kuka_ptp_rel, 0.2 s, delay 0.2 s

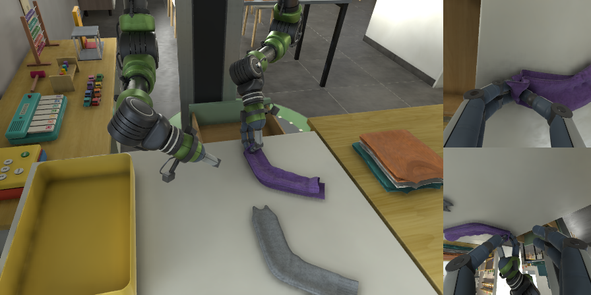R joints -6 24 74 54 -93 148, 538 -30 887, -54 34 -77, -53 -85 0, 51, tips 0 -34 146, 12 33 147, -12 33 147. L joints -31 -22 117 -37 -64 -124, 389 126 797, 10 3 -99, 95 30 11, 1, tips 0 8 141, 12 -10 144, -12 -10 144. Torso joints 644. Base. Camera 1128 -34 1416, -76 7 -64, 5 100 4

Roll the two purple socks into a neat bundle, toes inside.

R: GRIP(50.6)
L: PTP_REL {A1 0.23, A2 0.22, A3 -0.20, A4 -0.17, A5 0.22, A6 -0.17}
L: GRIP(0.0)
L: SET_thumb({thumb_x 0.0, thumb_y -11.8, thumb_z -7.1})
L: SET_index({index_x 0.0, index_y 9.6, index_z -4.6})
L: SET_middle({middle_x 0.0, middle_y 9.9, middle_z -4.3})
